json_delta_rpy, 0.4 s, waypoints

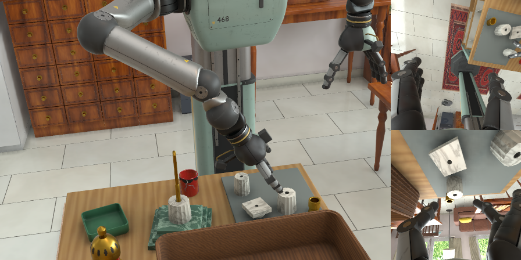R 542 -51 110, 4 52 -85, -100 9 1, 68, tips 0 -44 144, 23 102 129, 0 42 146, -23 102 129. L 438 209 298, 0 0 -100, 0 -100 0, 126, tips 0 76 145, 23 -74 147, 0 -74 147, -23 -74 147. Base. Camera 1589 -451 849, -87 17 -47, 23 97 -6

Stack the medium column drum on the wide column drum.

{"right": {"position": {"x": 0.9, "y": 2.5, "z": -5.1}, "grip": 0.50, "thumb": {"thumb_x": 0.0, "thumb_y": 4.0, "thumb_z": 0.0}, "index": {"index_x": 0.0, "index_y": -0.1, "index_z": 0.4}, "middle": {"middle_x": 0.0, "middle_y": -4.0, "middle_z": 0.0}, "ring": {"ring_x": 0.0, "ring_y": -0.3, "ring_z": 0.2}}, "left": {"position": {"x": -0.4, "y": -0.2, "z": 0.2}, "rotation": {"roll": 0.1, "pitch": 0.0, "yaw": 0.0}}}
